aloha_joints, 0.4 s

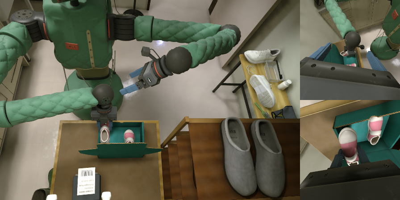R joints 102 19 -92 121 -102 93 -74, 605 112 162, 40 -3 -91, 6 100 0, 42. L joints 127 70 -91 122 -34 69 -68, 531 217 460, 0 -76 -65, -82 38 -43, 110. Torso joints 458. Base. Camera 910 151 1133, -40 18 -90, 13 98 14
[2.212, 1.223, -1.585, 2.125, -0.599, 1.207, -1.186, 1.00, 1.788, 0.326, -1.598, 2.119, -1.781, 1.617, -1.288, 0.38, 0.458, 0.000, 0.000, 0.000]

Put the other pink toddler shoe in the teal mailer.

[2.213, 1.222, -1.585, 2.125, -0.599, 1.206, -1.185, 1.00, 1.776, 0.260, -1.606, 2.038, -1.796, 1.612, -1.289, 0.29, 0.458, 0.000, 0.000, 0.000]
